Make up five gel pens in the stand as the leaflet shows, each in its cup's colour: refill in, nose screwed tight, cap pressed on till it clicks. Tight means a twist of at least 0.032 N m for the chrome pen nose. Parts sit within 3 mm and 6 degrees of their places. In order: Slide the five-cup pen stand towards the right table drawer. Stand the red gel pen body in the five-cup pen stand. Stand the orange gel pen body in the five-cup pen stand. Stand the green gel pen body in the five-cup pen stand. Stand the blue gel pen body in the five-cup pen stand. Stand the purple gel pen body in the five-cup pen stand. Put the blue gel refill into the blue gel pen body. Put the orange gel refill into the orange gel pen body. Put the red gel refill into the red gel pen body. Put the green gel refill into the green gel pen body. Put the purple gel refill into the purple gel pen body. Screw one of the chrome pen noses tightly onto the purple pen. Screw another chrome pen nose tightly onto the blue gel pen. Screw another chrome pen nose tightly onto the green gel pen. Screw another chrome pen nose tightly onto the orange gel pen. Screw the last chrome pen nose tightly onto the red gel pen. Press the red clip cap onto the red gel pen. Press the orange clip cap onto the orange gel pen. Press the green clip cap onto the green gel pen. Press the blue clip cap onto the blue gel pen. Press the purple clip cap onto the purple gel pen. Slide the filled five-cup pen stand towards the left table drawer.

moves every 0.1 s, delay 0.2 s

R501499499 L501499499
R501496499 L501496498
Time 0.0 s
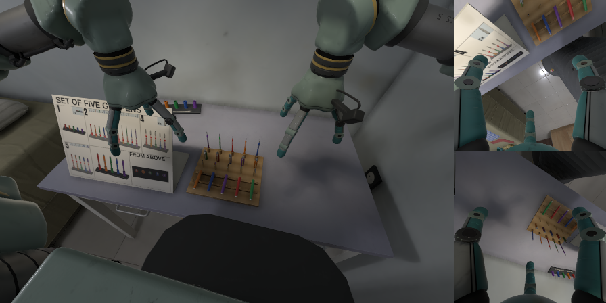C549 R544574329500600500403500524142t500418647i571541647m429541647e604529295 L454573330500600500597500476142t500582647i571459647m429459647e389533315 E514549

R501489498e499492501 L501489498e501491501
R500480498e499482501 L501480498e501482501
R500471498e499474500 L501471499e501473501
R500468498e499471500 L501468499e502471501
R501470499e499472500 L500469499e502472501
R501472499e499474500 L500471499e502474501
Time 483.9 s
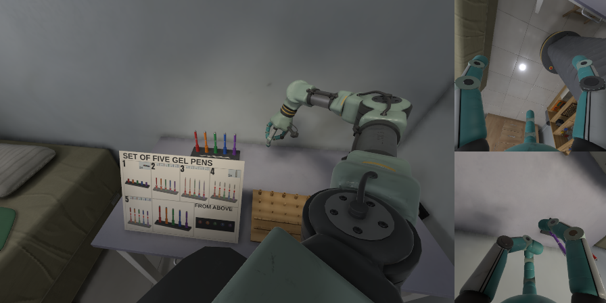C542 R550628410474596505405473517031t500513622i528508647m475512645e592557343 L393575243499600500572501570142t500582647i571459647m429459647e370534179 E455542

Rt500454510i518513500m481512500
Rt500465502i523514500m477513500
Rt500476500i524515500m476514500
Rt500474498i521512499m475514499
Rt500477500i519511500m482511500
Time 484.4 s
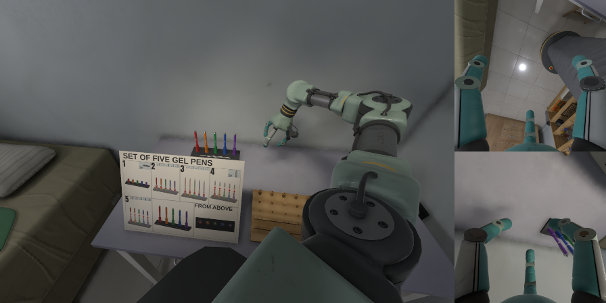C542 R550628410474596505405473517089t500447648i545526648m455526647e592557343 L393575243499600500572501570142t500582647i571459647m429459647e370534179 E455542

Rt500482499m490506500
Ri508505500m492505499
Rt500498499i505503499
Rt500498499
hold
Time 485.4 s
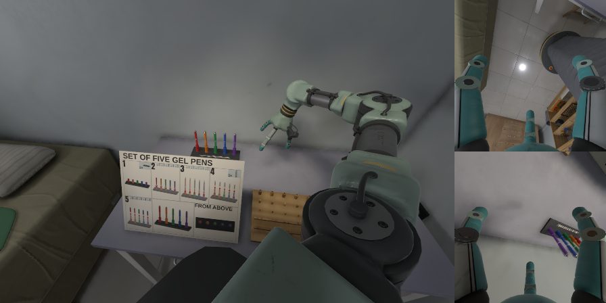C542 R550628410474596505405473517142t500418646i571541647m429541646e592557343 L393575243499600500572501570142t500582647i571459647m429459647e370534179 E455542

hold
hold
hold
hold
hold
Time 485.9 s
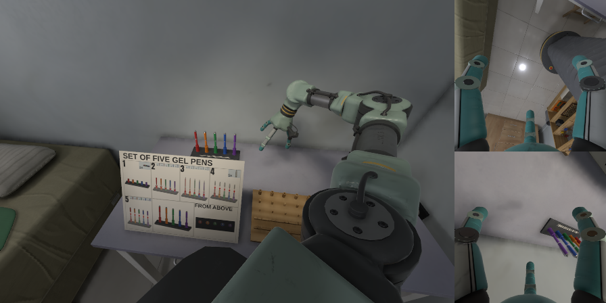C542 R550628410474596505405473517142t500418646i571541647m429541646e592557343 L393575243499600500572501570142t500582647i571459647m429459647e370534179 E455542

done
